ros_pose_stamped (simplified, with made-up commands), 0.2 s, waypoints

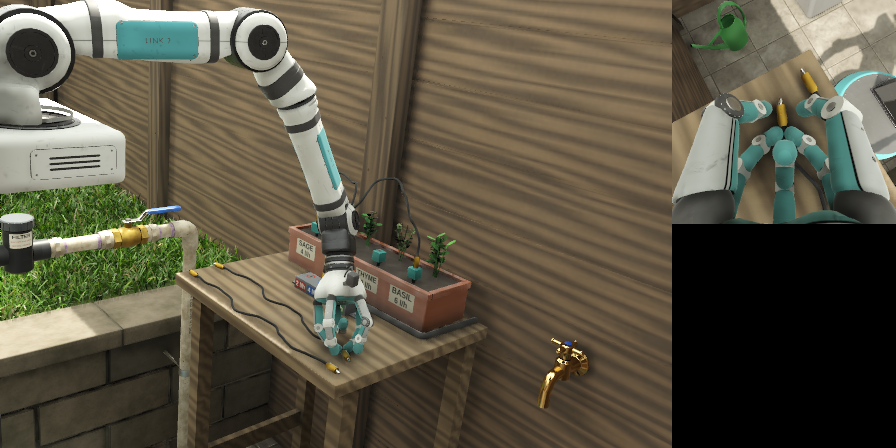R 550 -227 811, -27 -48 -84, -18 88 -44, 28, tips 0 -37 146, 35 -11 147, 6 5 142, 13 -17 93, -7 -4 143. Camera -270 -1042 1432, 65 69 -31, 75 -66 10
pose: {position: {x: 0.5505, y: -0.2273, z: 0.8111}, orientation: {x: 0.054, y: -0.957, z: 0.241, w: 0.155}}
gripper: {position: 0.0277}
thumb: {thumb_x: 0.0000, thumb_y: -0.0367, thumb_z: 0.1465}
index: {index_x: 0.0348, index_y: -0.0109, index_z: 0.1471}
middle: {middle_x: 0.0059, middle_y: 0.0053, middle_z: 0.1425}
ring: {ring_x: 0.0128, ring_y: -0.0166, ring_z: 0.0933}
little: {little_x: -0.0071, little_y: -0.0044, little_z: 0.1425}

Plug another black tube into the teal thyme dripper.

pose: {position: {x: 0.5504, y: -0.2269, z: 0.8142}, orientation: {x: 0.054, y: -0.957, z: 0.241, w: 0.155}}
gripper: {position: 0.0292}
thumb: {thumb_x: 0.0000, thumb_y: -0.0361, thumb_z: 0.1464}
index: {index_x: 0.0349, index_y: -0.0111, index_z: 0.1470}
middle: {middle_x: -0.0080, middle_y: -0.0067, middle_z: 0.1290}
ring: {ring_x: 0.0126, ring_y: -0.0171, ring_z: 0.0940}
little: {little_x: 0.0071, little_y: 0.0041, little_z: 0.1313}
